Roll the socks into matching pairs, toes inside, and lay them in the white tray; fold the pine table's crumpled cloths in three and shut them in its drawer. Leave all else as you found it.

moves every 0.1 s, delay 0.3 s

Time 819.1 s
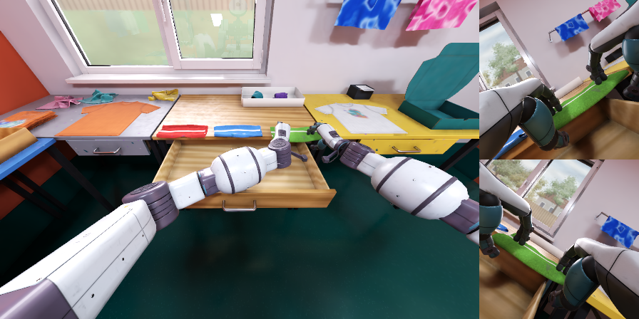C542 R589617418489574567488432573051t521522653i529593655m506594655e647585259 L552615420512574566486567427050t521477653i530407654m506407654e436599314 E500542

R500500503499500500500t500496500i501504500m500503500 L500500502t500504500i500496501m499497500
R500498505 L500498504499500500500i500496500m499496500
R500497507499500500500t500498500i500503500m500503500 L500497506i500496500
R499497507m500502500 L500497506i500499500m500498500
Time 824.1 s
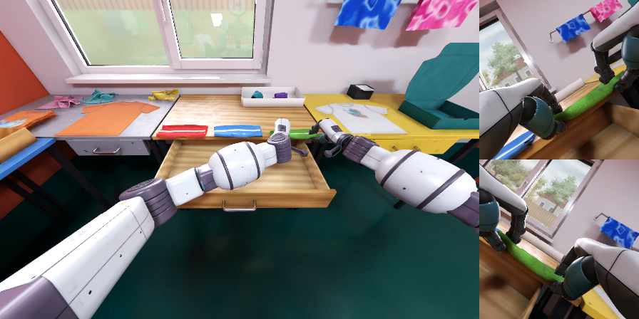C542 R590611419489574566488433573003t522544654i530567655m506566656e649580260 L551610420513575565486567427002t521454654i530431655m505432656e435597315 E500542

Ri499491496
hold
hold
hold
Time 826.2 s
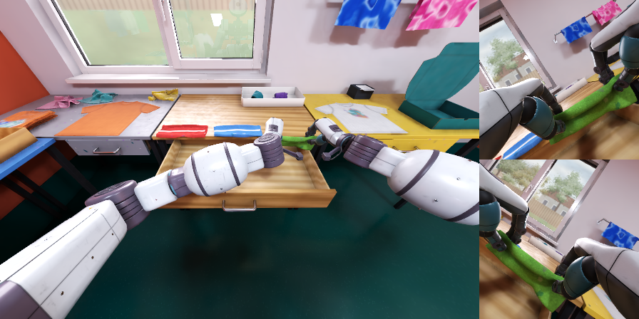C542 R574602398490578561488438577002t522544654i530567655m506566656e654573254 L535601399512579561485562423001t521454653i530431655m505434655e413597311 E500542

hold
hold
R500500500
hold
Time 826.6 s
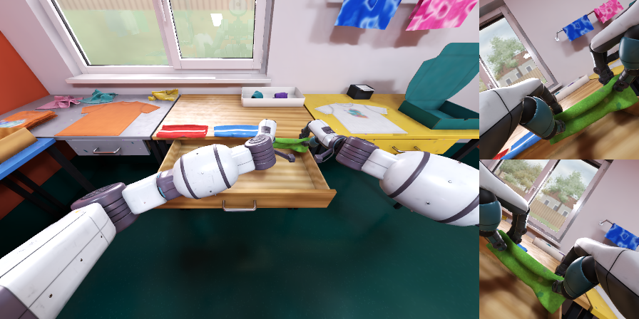C542 R568602397490579560487439578002t522544654i530566655m506566656e654574255 L530601397512579560486561422001t521454653i530431655m505434655e410597309 E500542

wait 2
R497503502 L497504502
R494507505 L493508505
R491513508499500499500e492507511 L489513509499500500500
R489517511e490509514 L488516511
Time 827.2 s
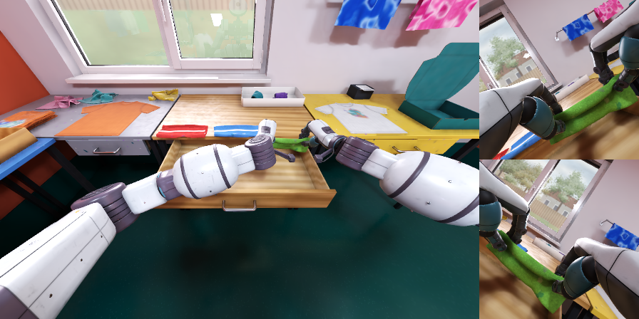C542 R568602397489579560487439578002t522544654i530566655m506566656e653575255 L530601398511579560486561422001t521454653i530431655m505434655e409597309 E500542

R488520513498501500500e488511515 L488519512498501500500
R488523514497501500500 L489522513497501501500
R490523514497500499500 L490522515497500501500
R492524514496500499500 L491524515496500501500
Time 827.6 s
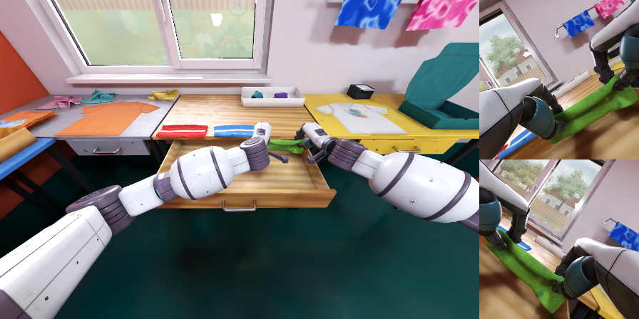C542 R564607400490580559487440579002t522544654i530566655m506566656e651577259 L526607401511580559486560421001t521454653i530431655m505434655e407597308 E500542

R494522514496500499500 L493522514495500500500e500499501
R495519513495500499500 L495520512495500500500e501497502
R497516510496500500500 L497516510496500501500
R499510507497500500500 L498511507497500501500
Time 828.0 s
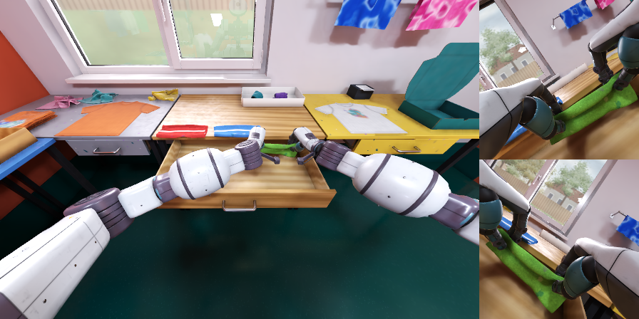C542 R560618406491583555487444582002t522544654i530566655m506566656e645582265 L522617407510583555484556418001t522454653i530431655m505434655e406599307 E500542

R500507503 L499505504
hold
hold
hold
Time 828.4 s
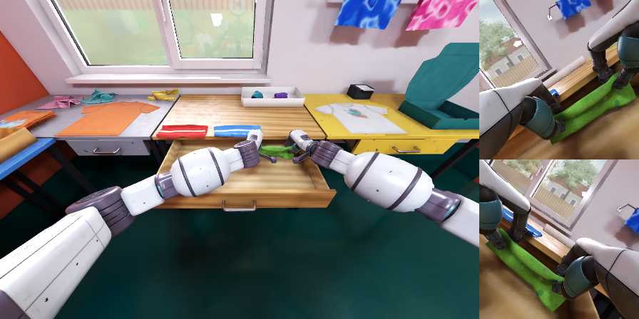C542 R559624410492586551486449585002t522544654i530566655m506565656e641583270 L521623411510586550484551415001t522454653i530431655m505434655e407598307 E500542

hold
R500502500499500500500 L500503499499500500500
R500505499498500500500 L500505499498500500500
R500508498497500499500 L500508498497500500500
R500510497496500499500 L500510497497500501500
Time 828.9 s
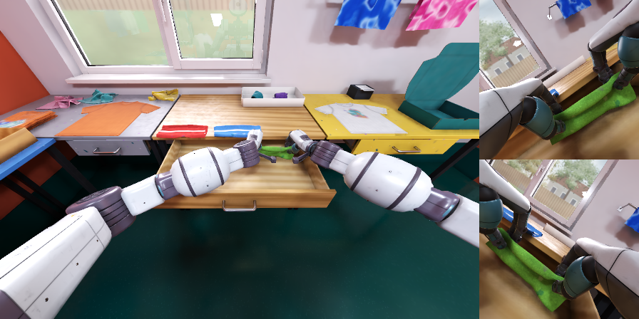C542 R559624410492586551486449585002t522544654i530566655m506565656e641583270 L521623411510586550484551415001t522454653i530431655m505434655e407598308 E500542

R500511496496500499500 L500513496496500501500
R500512495496500499500 L501513495496500501500
R500513494496500500500e501496502 L500512494496500501500e500500501
R500512493496500500500e502495501 L500512492495500501500e499499501
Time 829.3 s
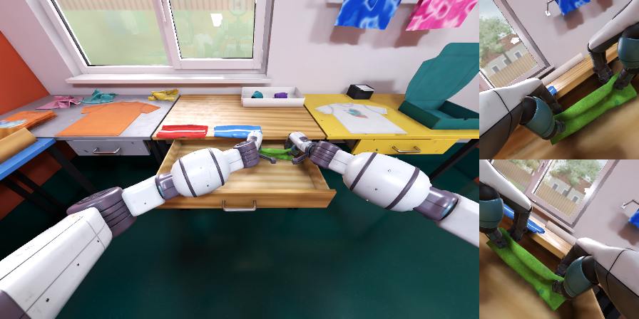C542 R559628409492588546486453587002t522544654i530566655m506565656e641583271 L521627410509588546484547413001t522454653i530431655m505434655e408599307 E500542

R500510492496500499500e502497500 L500510492496500501500e499500500
R499509492496500499500 L500509492497500500500
R500506493 L500507493497500500500
R500504495498500500500 L500505495
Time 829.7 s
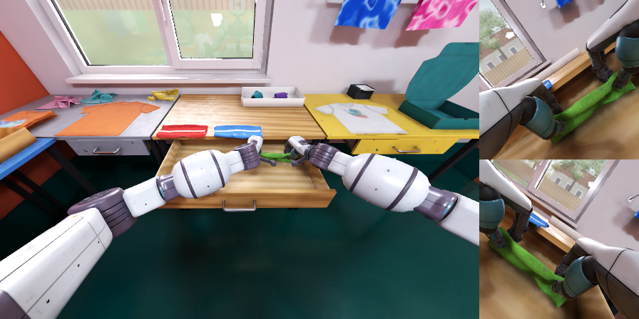C542 R559633406493591541486458590002t522544654i530566655m506565656e642582271 L521632407508591541483541411001t522454653i530431655m505434655e408599307 E500542

R500502497
L500501499
hold
hold
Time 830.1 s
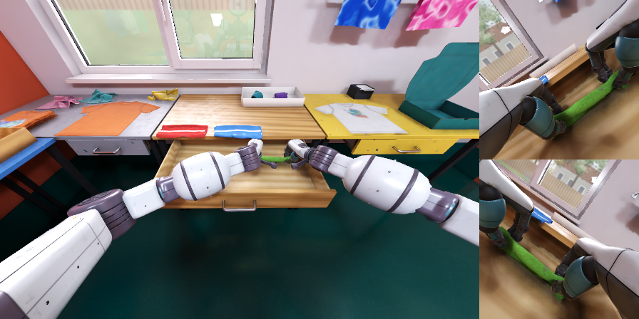C542 R559635403494592538486461591002t522544654i530566655m506565656e642582271 L521635404508592538483539409001t522454653i530431655m505434655e407600306 E500542

hold
R500497500502500500500 L500496500501500500500
R500492500504500500500 L500492500503500500500
R501488500505500501500 L500488500506500499500
R501486500506500501500 L499487500507500499500
R500487500506500501500 L499487500506500499500e496499498
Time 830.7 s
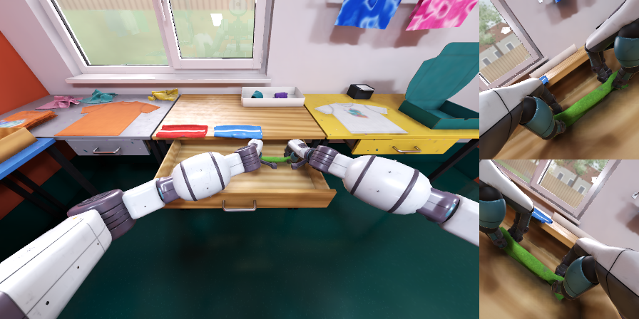C542 R559634403494591541485459590002t522544654i530566655m506565656e642582270 L521633404508592540483540410001t522454653i530431655m505434655e407600306 E500542

R500489499505500501500 L500488500505500499500e497498499
R501495497 L500493498e498500499
R501499495 L500500495e498502499
R500502491 L500502491e497502498
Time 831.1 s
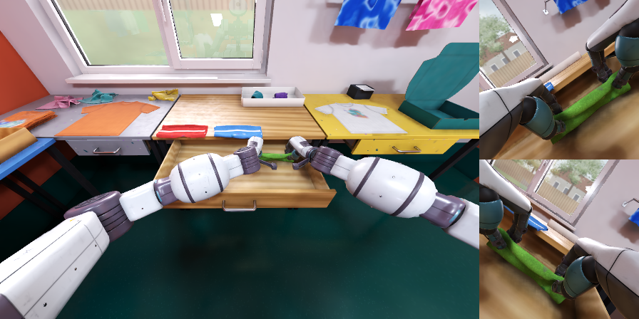C542 R559629404492588548486452587002t522544654i530566655m506565656e643583267 L521628404510588547484548414001t522454653i530431655m505434655e405600305 E500542

R499503487499500500500 L500503486499500500500
R499504484498499500500 L500504483498500501500
R500504483498499499500 L500505483497500501500
R500504484497500499500 L501505484497500501500
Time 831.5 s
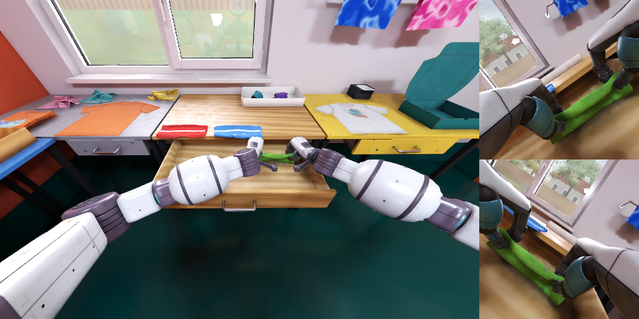C542 R559629400492588548486452587002t522544654i530566655m506565656e645583265 L521628400510587548484549414001t522454653i530431655m505434655e404601304 E500542

R500504486496500500500 L500505486496499501500
R499505486496500500500 L500504487496500501500e498499500
R500505487496500499500e505492498 L500504487496500501500e497498500
R500505487495500499500 L500504487495500501500e498499500
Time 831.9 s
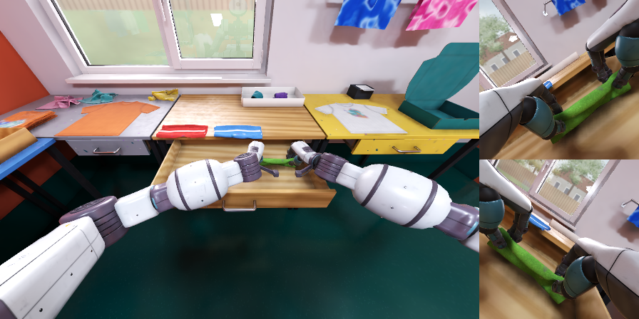C542 R559630393493589544486455588002t522544654i530566655m506565656e647582262 L521630394508589544484545412001t522454653i530431655m505434655e403603303 E500542

R500504487495500499500 L500504487495500501500e499500499
R500505487495500499500 L500505487495500500500e499500499
R500505487495500499500 L500505487495500501500
R500505488495500499500 L500505488495500501500
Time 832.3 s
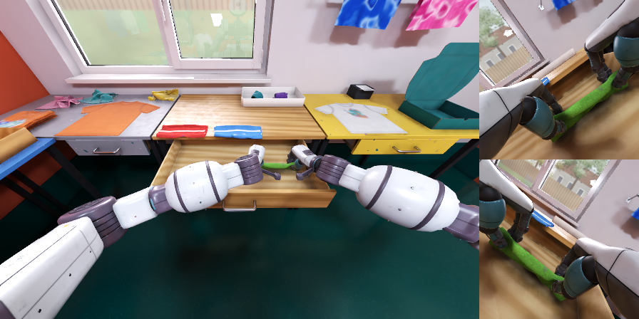C542 R559632388494592539485460591002t522544654i530566655m506565656e648580261 L520631389507592539483540410001t522454653i530431655m505434655e402603303 E500542

R500504490495500499500 L501504490496500501500
R500503492496500500500 L500504492496500501500
R499502494 L500502495497500500500
R500501497499500500500 L500501497
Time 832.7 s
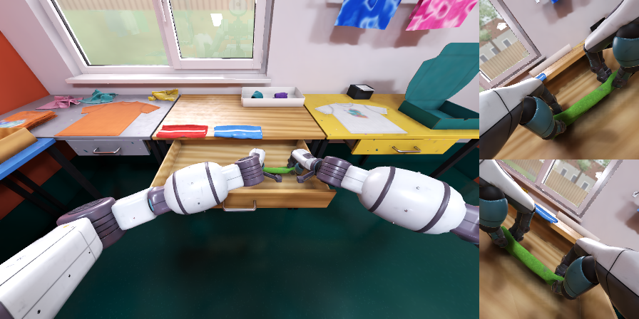C542 R559635382495595532485468593002t522544654i530566655m506565656e650578260 L520634383506594532482533407001t522454653i530431655m505434655e402603302 E500542

hold
hold
hold
R500500504 L500500504
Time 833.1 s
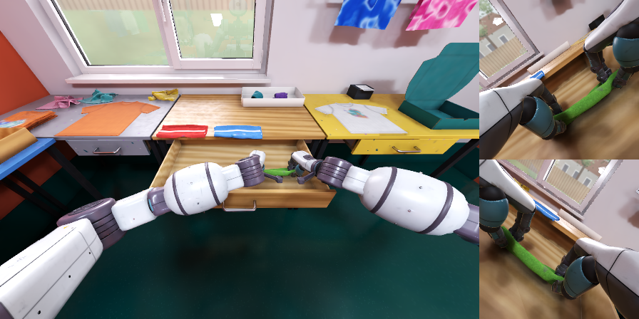C542 R559636380495595530485469594002t522544654i530566655m506565656e650578259 L520635381506595530483530406001t522454653i530431655m505434655e402604302 E500542

R500500508501500500500 L500500509502500500500
R500501514503500500500 L500501514503500500500
R500501518503500500500 L500501517503500500500e502497503
R500501521503500501500 L499500521503500499500e502496504
R500501523504500501500 L499500523504500499500e503497504
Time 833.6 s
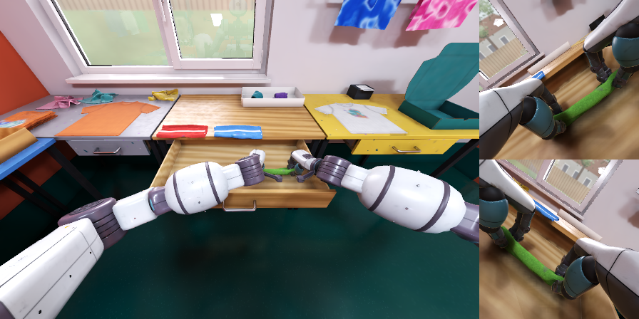C542 R559635383495595531485468594002t522544654i530566655m506565656e650578260 L520635384506595531483532407001t522454653i530431655m505434655e402604302 E500542

R501501523 L499501524e505498504
R501500524503500500500 L500501524503500500500e506497505
R500500524503500501500 L500500524503500499500e506497505
R500501523 L500501523e506497504
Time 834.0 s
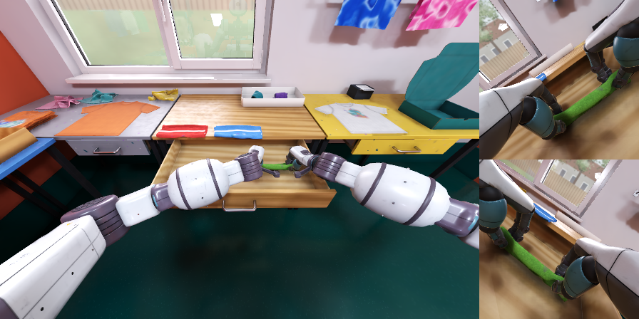C542 R559636393494593536485464592002t522544654i530566655m506565656e646581265 L520635394507593536483536408001t522454653i530431655m505434655e404602304 E500542

R500500522502500500500 L499499523502500500500e507496505
R501500520 L500499520e506497504
R501501515501500500500 L500500515e505498503
R500499511 L500500511501500499500e503498502
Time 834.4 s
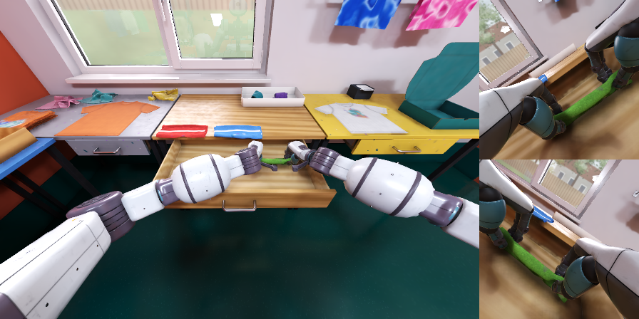C542 R559636403493592538485461591002t522544654i530566655m506565656e642583270 L521635404507592538483539409001t522454653i530431655m505434655e407600306 E500542

R500500505
R500500502
L500500500
hold
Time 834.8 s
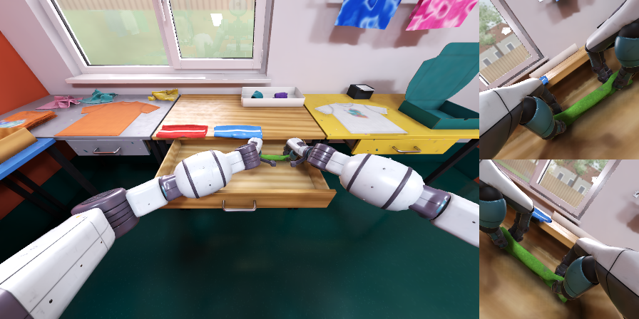C542 R559636408493592539485460591002t522544654i530566655m506565656e640583273 L521635409508592539483540410001t522454653i530431655m505434655e409600307 E500542

R500499500501500500500
R500496501502500500500 L500496501501500500500
R501493501503500501500 L500492502503500500500
R501489502504500501500 L500488502505500499500
R501487502505500501500 L500487502505500499500
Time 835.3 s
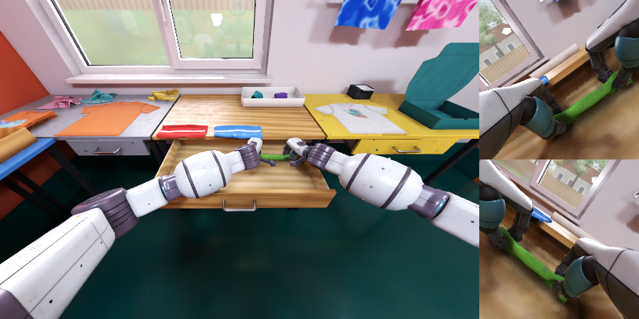C542 R559635408493591540485459590002t522544654i530566655m506565656e640584273 L521635409508592539483540410001t522454653i530431655m505434655e409600307 E500542

R500486502505500501500 L499487502505500499500
R500488500505500501500 L500488501505500499500
R500492499 L500493499
R500498497e503497498 L500498497
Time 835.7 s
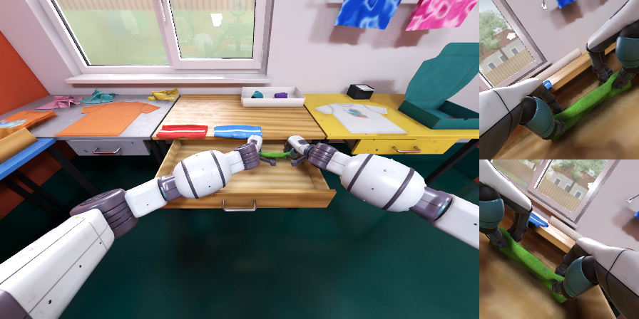C542 R559631409492589545486454588002t522544654i530566655m506565656e640585271 L521630410509589545484546413001t522454653i530431655m505434655e408600307 E500542

R500502493 L500502492499500501500
R500504488499500499500 L500504487e496500499
R500505484498500499500 L500504485498500500500
R500504484497500500500 L500504485497500500500
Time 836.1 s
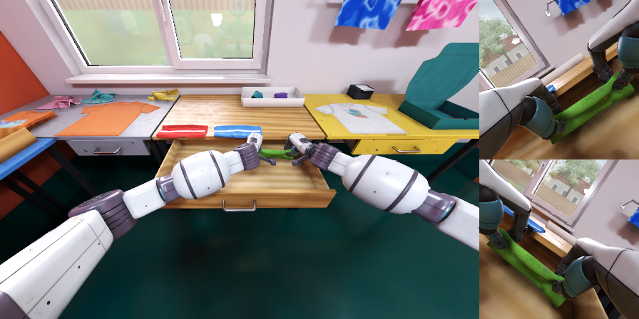C542 R559628409492587548486451586002t522544654i530566655m506565656e641585270 L521627410510587548484549414001t522454653i530431655m505434655e408601306 E500542

R500505485497500500500 L500505485497500501500
R500505487497500499500 L500505486497500501500
R499505487497500499500 L500505487
R499504487497500500500 L500504487497500500500e497500498
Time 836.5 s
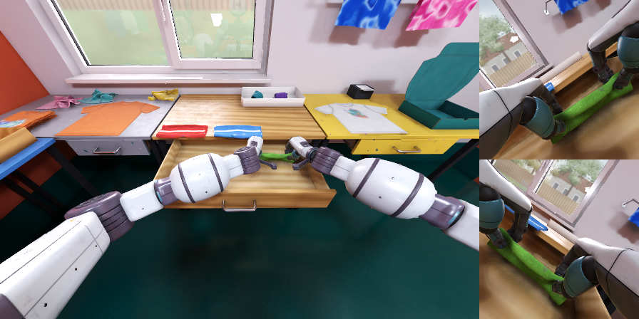C542 R559630403492588546486453587002t522544654i530566655m506565656e643584267 L521629404509588546484547413001t522454653i530431655m505434655e406601305 E500542

R500504487497500500500 L500505487497500500500e497500499
R500504487497499499500 L500504487497500501500e497500499
R500505487497500499500 L501506486497500501500e498502498
R500505488497500500500 L500505488497500501500
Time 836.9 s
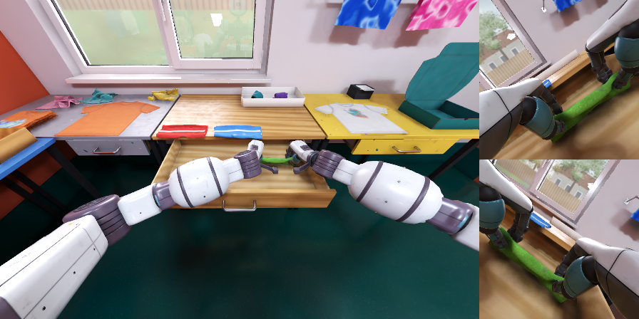C542 R559632397493590542486457589002t522544654i530566655m506565656e645583264 L520631397508590542484543411001t522454653i530431655m505434655e404602304 E500542

R500506488497500500500 L500505488497500501500
R500505489 L500504490497500500500
R500504492498500500500 L500504492
R500502495 L500503495
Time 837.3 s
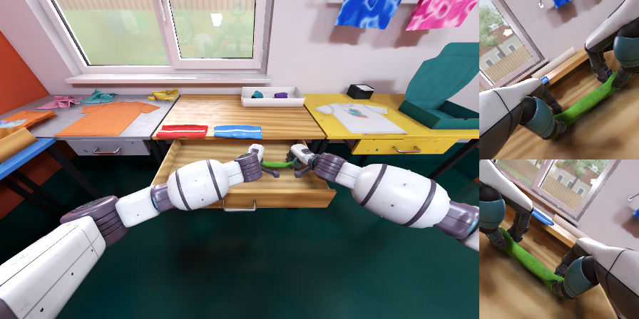C542 R559634391493592539485461591002t522544654i530566655m506565656e647582262 L520634392507592539483539410001t522454653i530431655m505434655e403603303 E500542

R500501497 L500502497499500501500
hold
hold
hold
